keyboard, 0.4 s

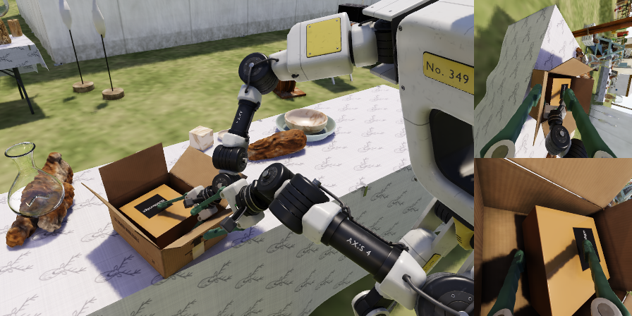R -220 785 881, -74 67 6, -54 -65 53, 124. L -85 579 655, -68 66 33, -47 -73 49, 50. Camera 856, -1 52 86, 100 1 0

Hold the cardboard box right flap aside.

R> a10 r84 s11 i2 q2 L> a30 f58 w14 i2 q1 j2 x15
